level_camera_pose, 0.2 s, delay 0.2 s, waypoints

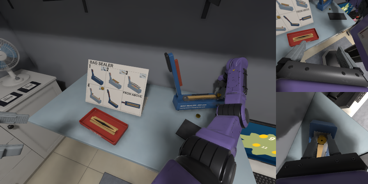R 539 513 576, 1 100 0, 41 0 -91, 33. L -315 284 165, 69 62 37, 50 -3 -87, 94. Base. Camera 1451, 0 65 76, 100 0 0
R635628394501600500541500409033 L421571291569562537550497413094 B500500500

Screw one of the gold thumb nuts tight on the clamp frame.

R635628394501600500459500409016
